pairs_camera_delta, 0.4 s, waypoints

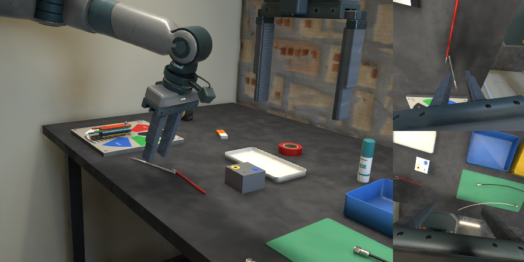R 149 -44 593, -4 96 27, 65 23 -73, 128. L -91 49 905, -31 84 46, -62 19 -76, 36. Camera 343, 4 -96 -27

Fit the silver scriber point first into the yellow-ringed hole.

R: position x=+0 y=+0 z=+0 rotation rx=+0.0 ry=+0.0 rz=-0.1 | L: position x=-7 y=+17 z=+34 rotation rx=+0.0 ry=+0.7 rz=+0.3
